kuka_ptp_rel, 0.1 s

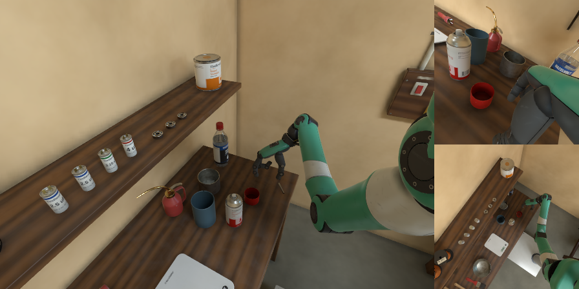R joints 66 22 84 42 -109 -66, 408 -396 87, -6 24 -97, 95 31 2, 49, tips 22 10 153, 21 104 153, 9 54 93. Camera 241 287 786, 41 -68 -61, -87 -48 -5

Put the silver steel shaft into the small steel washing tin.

PTP_REL {A1 1.41, A2 3.28, A3 -7.38, A4 -0.34, A5 0.15, A6 -1.74}
GRIP(33.7)
SET_thumb({thumb_x 1.0, thumb_y 2.9, thumb_z -6.0})
SET_index({index_x 1.2, index_y -4.0, index_z -4.7})
